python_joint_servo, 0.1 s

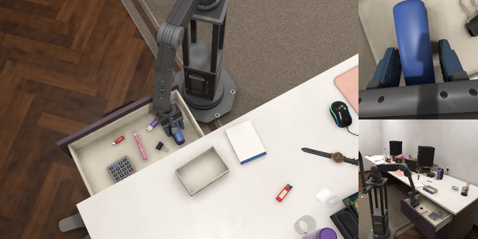R joints 6 75 84 74 19 58, 464 -4 634, 29 28 -92, 71 -71 1, 56. Camera 1000 255 2258, -33 -14 -93, -28 96 -5
arm.servo_j([0.101, 1.306, 1.467, 1.296, 0.325, 1.014])
arm.gripper.move(0.056)

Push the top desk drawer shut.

arm.servo_j([0.100, 1.288, 1.482, 1.288, 0.326, 1.024])
